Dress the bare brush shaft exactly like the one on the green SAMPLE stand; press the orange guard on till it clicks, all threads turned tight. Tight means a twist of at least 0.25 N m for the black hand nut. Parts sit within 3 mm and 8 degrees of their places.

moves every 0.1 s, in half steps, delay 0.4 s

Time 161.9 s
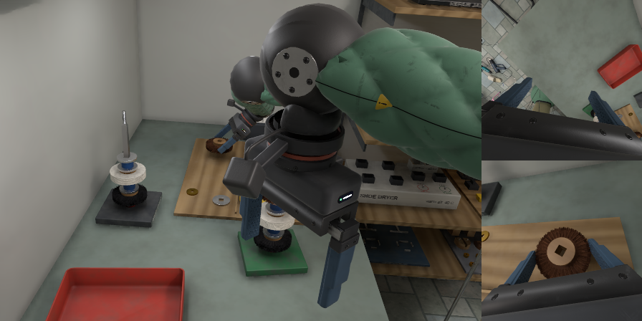C528 R491675609430571489484500599098e517578504 L518577337500600500439500579110e634539285

R504496501
R504492499
R503472497
R500450494500498500500
R493428486500494500500
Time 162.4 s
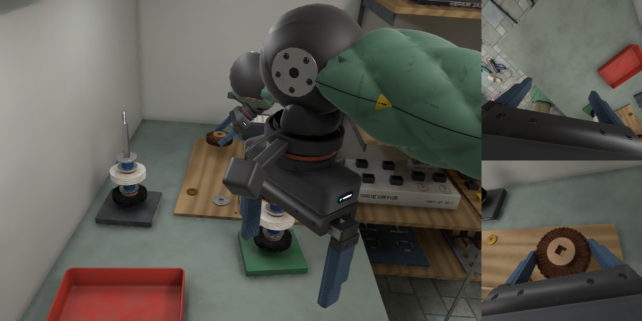C528 R491672609430571489484500599098e517576503 L518577337500600500439500579110e634539285

R483412474500492500500
R472410457500492500500
R463412443500490500500
R456420433500488500500
R452426428498488501500
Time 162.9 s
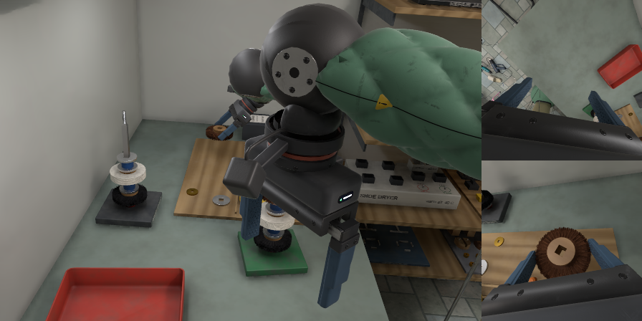C528 R489661607431571487482500598098e516571498 L518577337500600500439500579110e634539285

R451430424499488503500
R450430422501486502500
R451430424500486500500
R450428422500486500500
R450428422498486501500
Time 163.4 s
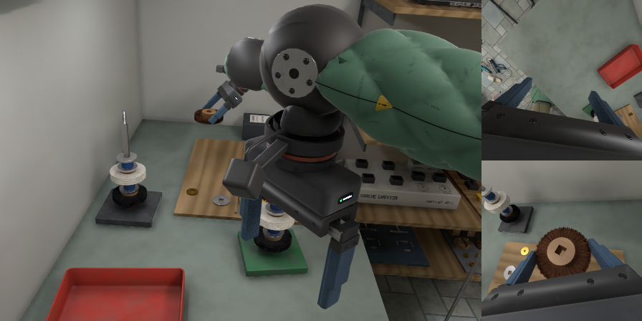C528 R478641591432571481473500596098e515561481 L518577337500600500439500579110e634539285

R453430425500486500500
R451430426500484500500
R447428421501484502500
R450430422499486503500
R452430423498486501500
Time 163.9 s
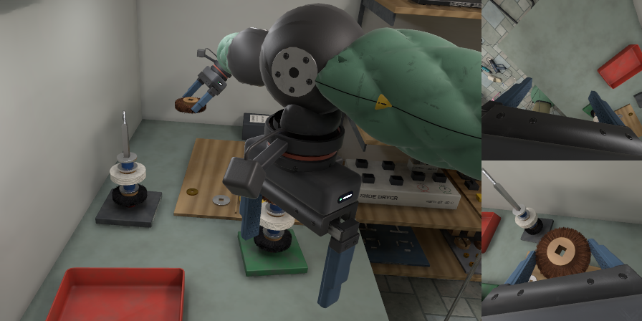C528 R465624571435571473462500592098e517553464 L518577337500600500439500579110e634539285

R450428422500486500500
R447432421500486500500
R449440420500488500500
R448448416498490501500
R445462413499490503500
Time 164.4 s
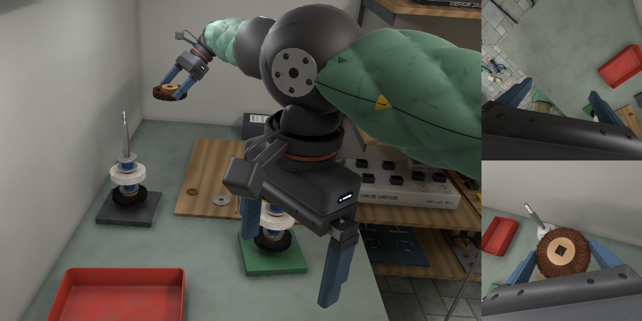C528 R451607551439571464450500587098e520545451 L518577337500600500439500579110e634538285

R446480417501490502500
R451502426
R463518441500496500500
R476530460
R488536479
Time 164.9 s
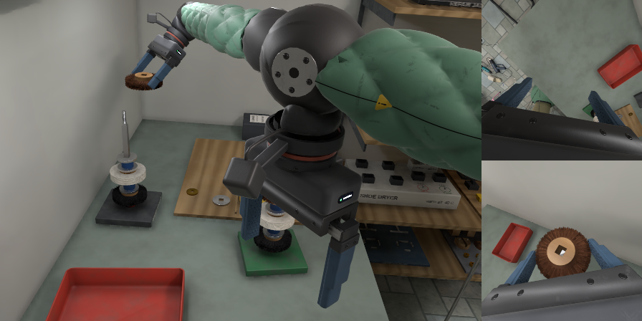C528 R437595530443571458441500581098e524541439 L518577337500600500439500579110e633538286

R497532492
R503522497
R504506501
R504500501
Re498506505
